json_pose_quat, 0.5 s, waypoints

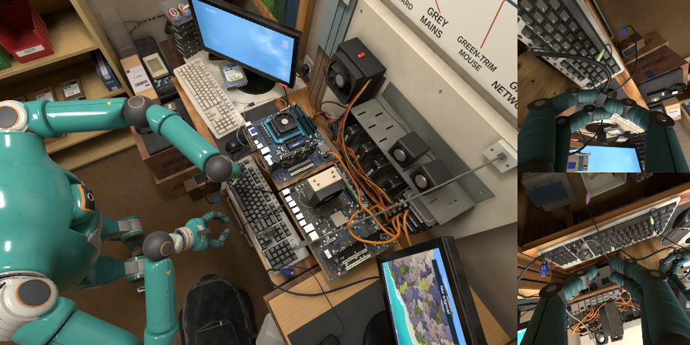R 514 -172 921, 69 16 -71, 3 97 24, 17, tips 0 -18 146, 12 16 146, -12 17 146. L 590 16 908, 17 38 -91, -87 48 4, 0, tips 0 9 129, 12 -14 132, -12 4 127. Base. Camera 531 -395 1776, 16 38 -91, 94 -34 2
{"right": {"position": [0.514, -0.172, 0.921], "rotation": [0.368, 0.061, 0.921, 0.109], "gripper": 0.017, "thumb": [0.000, -0.018, 0.146], "index": [0.012, 0.016, 0.146], "middle": [-0.012, 0.017, 0.146]}, "left": {"position": [0.590, 0.016, 0.908], "rotation": [0.175, -0.493, 0.843, 0.126], "gripper": 0.000, "thumb": [0.000, 0.009, 0.129], "index": [0.012, -0.014, 0.132], "middle": [-0.012, 0.004, 0.127]}, "base": [0.000, 0.000, 0.000]}

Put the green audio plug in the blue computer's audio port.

{"right": {"position": [0.545, -0.156, 0.881], "rotation": [0.410, 0.333, 0.826, 0.196], "gripper": 0.018, "index": [0.012, 0.017, 0.146]}, "left": {"position": [0.590, 0.016, 0.910], "rotation": [0.181, -0.507, 0.833, 0.130], "thumb": [0.000, -0.012, 0.113], "index": [0.012, 0.015, 0.109], "middle": [-0.012, 0.016, 0.116]}}
